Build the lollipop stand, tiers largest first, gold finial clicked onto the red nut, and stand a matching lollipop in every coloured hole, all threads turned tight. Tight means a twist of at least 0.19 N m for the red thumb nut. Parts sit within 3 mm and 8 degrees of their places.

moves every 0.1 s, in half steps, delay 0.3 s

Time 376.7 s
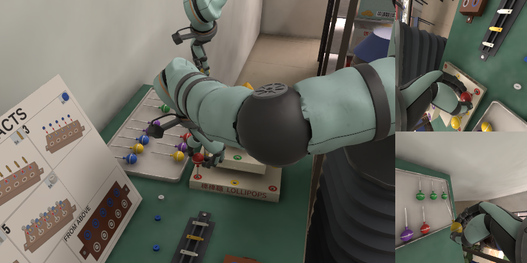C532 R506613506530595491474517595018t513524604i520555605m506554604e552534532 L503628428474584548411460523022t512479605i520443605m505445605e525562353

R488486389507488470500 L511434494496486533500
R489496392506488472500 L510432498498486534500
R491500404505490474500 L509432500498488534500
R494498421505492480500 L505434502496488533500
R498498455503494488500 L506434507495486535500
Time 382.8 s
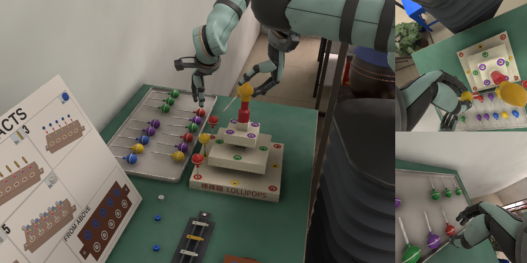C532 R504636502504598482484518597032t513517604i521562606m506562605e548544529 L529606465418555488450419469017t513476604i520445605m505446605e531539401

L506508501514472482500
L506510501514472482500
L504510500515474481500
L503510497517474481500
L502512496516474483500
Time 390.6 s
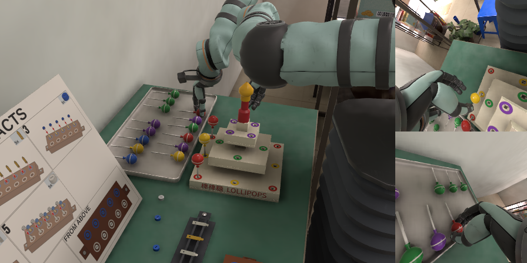C532 R505643502503599483482517597018t512524604i519555606m505555605e548550528 L533616468464589472452457423031t512483605i520439605m505439605e528552393

L504442495488528521500
R502492496 L504444495487528518500
R500468491502498496500 L498444495487528518500
R499444482503496493500 L493444492489528519500
R497434463506492483500 L485448489489528519500
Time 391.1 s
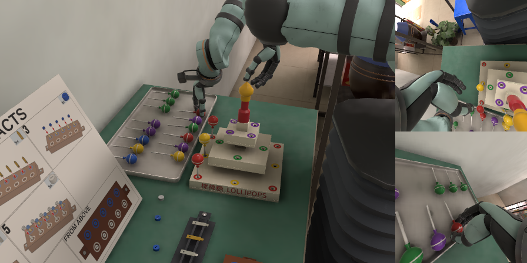C532 R505643502503599483482517597018t512524604i519555606m505555605e548550528 L533601468443578475444441441032t513483605i520438605m505439605e529541397

R494432445507488470500 L476456485488526521500
R493434433509484465500 L465470480488526521500
R492438431509484465500 L455484478488528521500
R493442429507486466500 L453500477487528518500
R493444427507486466500 L455514478487528518500
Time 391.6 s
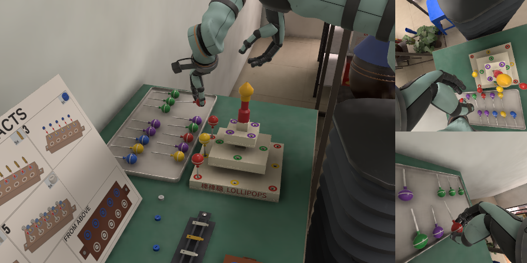C532 R504630495517598487478517596018t512524604i520555606m505555605e544542523 L529587467424563486444425464032t513483605i520438605m505439605e530530398

R493444429509484465500 L466530483488528521500
R495444428508484467500 L480544487488528521500
R496448430508486468500 L491552491489528519500
R497454439506488472500 L496554494489528519500
R499472462504492482500 L490550498489526519500
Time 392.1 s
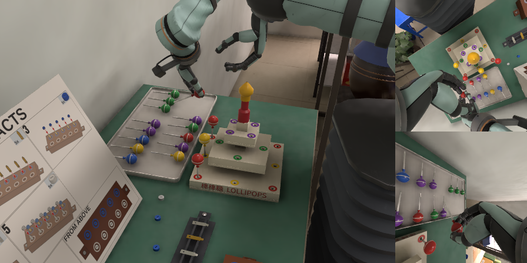C532 R502614476550587500470518594018t512524604i520555606m505555605e534535501 L516589462412547502453412488032t513483605i520438605m505439605e528533393

L484540502493522516500
L488522503496512509500
hold
hold
hold
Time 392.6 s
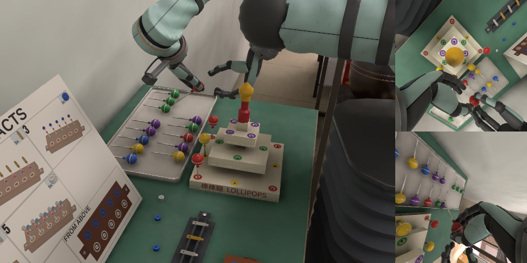C532 R501605464566574509465521591018t512524604i520555606m505555605e531533483 L512603462407532521469405507032t513483605i520438605m505439605e527543392

hold
hold
hold
R502498501
hold
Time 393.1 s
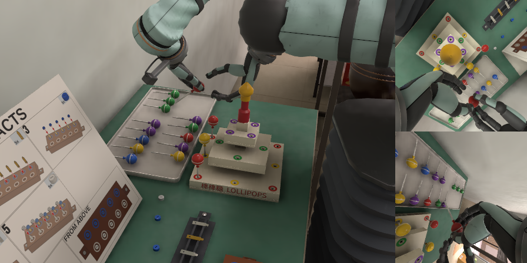C532 R501605464566575509465521591018t512524604i519555606m505555605e531533483 L511604462407531522470405508032t513483605i520438605m505439605e527544392

hold
hold
L488502503496496498500
L474506508494494499500
L474506508496496500500
Rt500512496m500496498 L480504504t500496500i500502500m500503500
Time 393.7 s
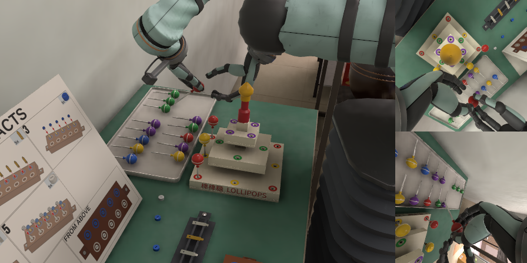C532 R501605464566575508465521591018t512524604i520555606m505555605e531533483 L510604462407531521470405508032t513483605i520438605m505439605e527544392

L488500501t500494500i500508500m500505500
L496498500t500494500i500510500m500505500
Lt500495500i500504500m500505500
Lt500500499m500505500
Lt500496499i500502500m500501500
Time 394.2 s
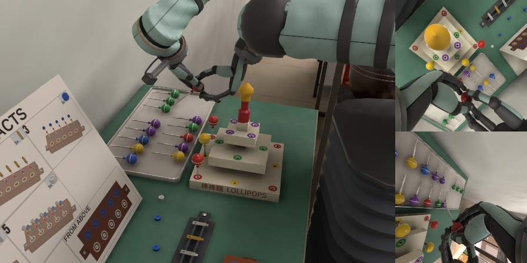C532 R501605464566575508465521591018t512524604i520555606m505555605e531533483 L504606464407532518469405510024t513479605i520443605m505442605e528546394

Rt501509498i500494498m500496499 L501498498t500491498i499505499m500502499
Rt500503500i500498500m500499500 Lt501489497m500502498
R503496499502502501500t500499500i500501500m500501500
Rt500499500i499501500m500501500 Lt501490498i499506499m500504499
R501494498t500498500i499502500m500502500 Li499507498m500504499
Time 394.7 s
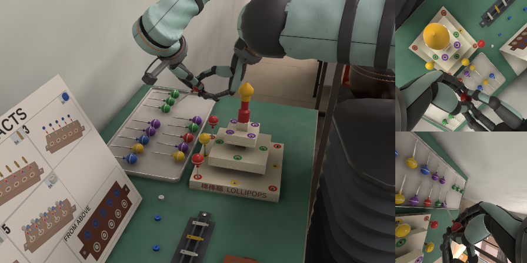C532 R501605464566575508465521591018t511524604i520555606m505556605e531533483 L504606464407532518469405510019t513478604i520446606m505446605e528546394

R489480495t500498500i500502500m500503500
R476468496500498500500t500496500i500506500m500504500 Lt501489498
R465468500497490501500t501496500i500505500 Lt501489497
R460476502492482503500i500503499
R458484505488474503500t501498500e498524510 Lt502489497
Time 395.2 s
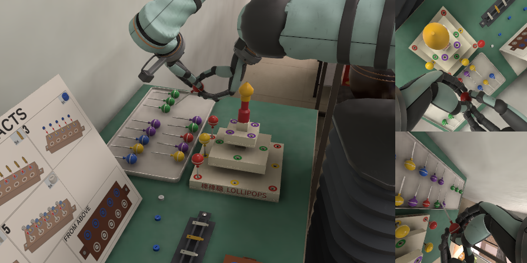C532 R499603464566575509466520592024t511521604i520558606m505559605e531533482 L504606464407532518469405510018t512477605i520446605m505446605e528546394

R459490508486468502500 Lt502488497i499507498m500504498
R460494511486466502500
R460496511487466505500
R460496511487466505500
R460496511486466502500 Lt502487497
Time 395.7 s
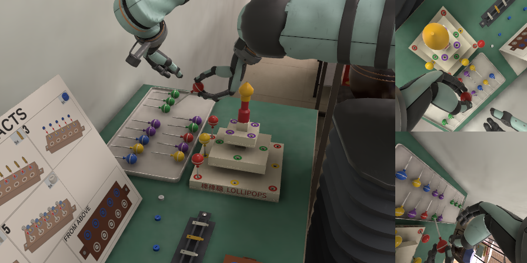C532 R487598466562577515446528579031t512518604i520562605m505561605e531536482 L504606464407532518469405510018t512477604i520446605m505446605e528546394

R458498510485466504500 Lm499505499
R459502508485466504500 Li499508498
R463508505485466504500 Lt502487496m500505498
R467516500485466504500
R484526493487466505500
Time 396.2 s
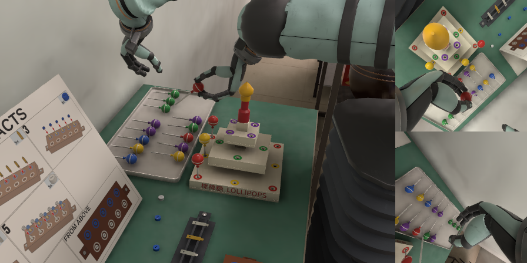C532 R474598469553581523423535554031t512518604i520562605m505562605e531540487 L504606464407532518469405510018t512477605i520446605m505446605e528546394

R501534483487466505500
R515536481485468504500
R525534478484468502500 L507496499501498498500
R528530477486466502500 L531488499500498489500
R530528478485466504500 L556480497501498478500
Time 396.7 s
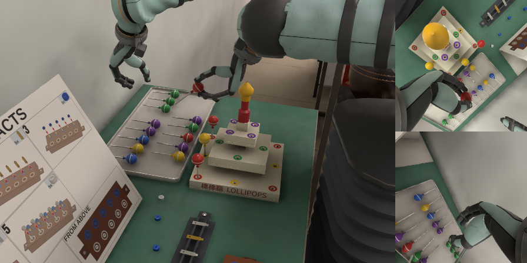C532 R469606468542586528410537521031t512517604i520562605m505562605e532546492 L504606464407532518469405510018t513476604i520446606m506446605e528546394

R533528480485468504500 L569482494502498470500
R534526478486468502500 L571486493502498466500
R534526478486468502500 L573492493502496461500
R531528479484468502500 L572494495502496461500
R531528481484466502500 L570498494502496461500
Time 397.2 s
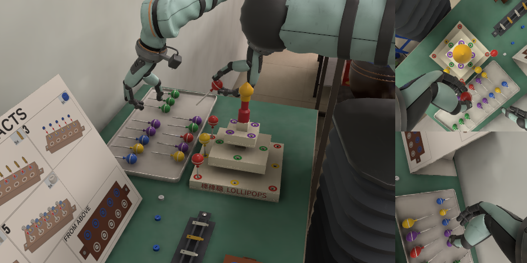C532 R476615462530591527407535486031t512517604i520562605m505562605e535552504 L517603464414548517453412508018t513476604i520446606m506446605e528543393

R531528479486466502500 L571502493502498461500
R531528481486468502500 L571510493502498461500
R531528481486468502500 L569518494502496461500
R531530481486468502500 L562530495502496461500
R528532482486468502500 L553538495503498464500
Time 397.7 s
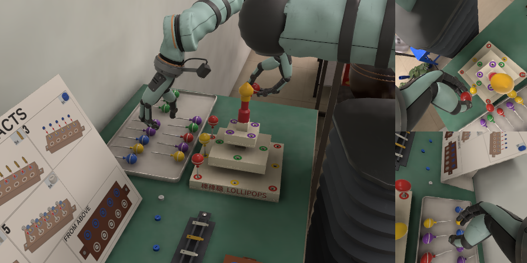C532 R484624456520595523417528453031t512517604i520562605m505562605e540560513 L537605462436575516425434506018t513476604i520446606m506446605e527544392

R524536485486470502500 L537546495503498469500e507568485
R518536489488474501500 L520546496502498477500e509562489
R510522493495486502500 L508528497501498487500t503487496i498509497
L503508497500500496500
R503498499500500500500
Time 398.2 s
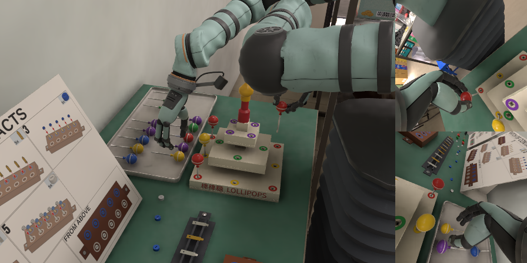C532 R491634452512598514434519427031t512517604i520562605m505562605e546569517 L551616461463591516408462502018t513476604i520446606m506446605e528558389

hold
hold
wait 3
R504510495500496500500 L503506499502500505500
R508524493 L503516499502500510500
R507526494500498500500 L502518496
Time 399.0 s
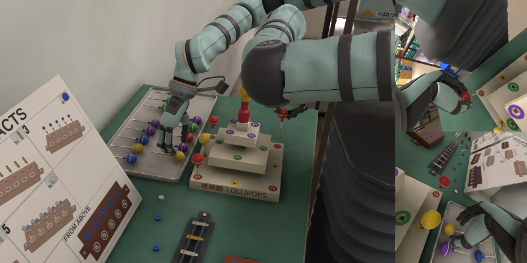C532 R491636452511599513437517424031t512517604i520562605m505562605e547571517 L551619461466593516406466502018t513477604i520446605m506446605e529562388

R503522497t500502501i500498501m500497500 L502518496
R501512498t500508501i500493501m500495500 L501518498
R502504496t500505500i500490500m500495500 L501516498
Rt500506500i500493500m500494500 L503508497
R503498499t500501500i500498500m500494500
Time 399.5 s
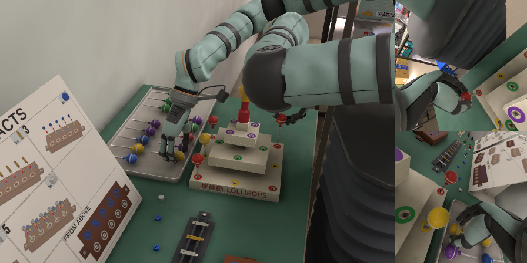C532 R492642451511599513439517423031t512518604i520562605m505561605e548575515 L551623461462591516408462502018t513477604i520446605m506446605e529564388

Rt501505499i500498499m500499499
Rt501510497i500496498m500498498
Rt501512496i499495498 Lt502487496i499509497m499504499
Rt501511497i499494498m500495498
hold
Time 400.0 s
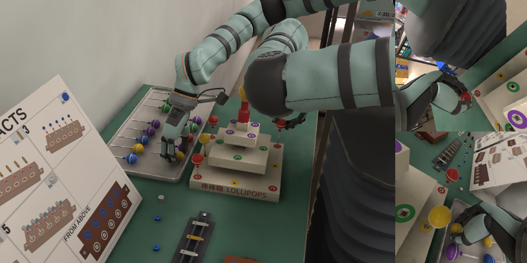C532 R492643451511599513439517423020t512522605i520554606m505555606e548575515 L551626461462591516408462502018t513477604i520446605m506446605e530566388

Rt501509498
Ri499494499
hold
hold
hold
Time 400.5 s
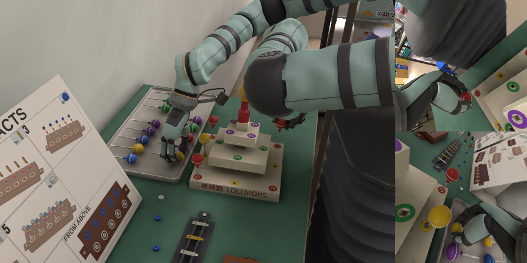C532 R492643451511599513439517423018t512524604i520554605m505555605e548575515 L551626461462591516408462502018t513477604i520446605m505447605e530566388

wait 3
Lt501487497
hold
R503480499501500498500 L501504498
R499456502500498496500 L503516499i499508497m500503499
R496438509499496488500 L503516499t501494499i500504499m500502500
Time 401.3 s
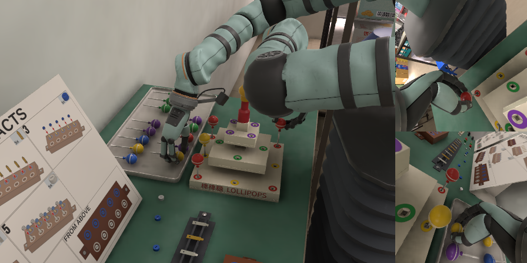C532 R492643451511599513439517423018t512523604i520554606m505555605e548575515 L551626461462591516408462502018t513477604i520446605m505447605e530566388

R492428518495494476500 Lt501500500i500499500m500500499
R489426526492492468500t502511497 Lt500501500m500499500
R486426531493490466500t502513496i499493498 Lt500501500i499498500m500498500
R488426532493490466500t502514496m500494498 L502480495499500502500t500502500i500498500m500498500
R494426532493490466500t502514496i499492498 L506454492500500504500t500503500i500497500m500497500
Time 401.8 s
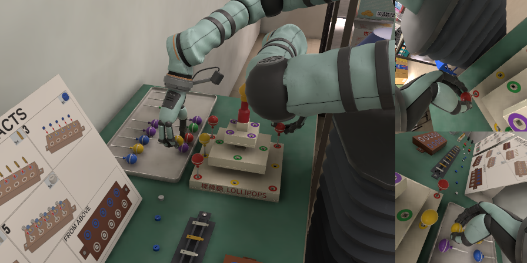C532 R491631453520597512443522421018t512523604i520554606m505555605e545568517 L551629461462591516408462502019t513478605i520446605m505446605e531568388

R509430528492490468500 L493434492501500512500t500504500i500494500m500494500
R530436522492490468500 L468422494504498521500
R549454513495492467500 L448418499504496526500i500497500
R560474503494492469500 L436420500503496528500m501499500
R549488498495494478500 L429424501505496528500
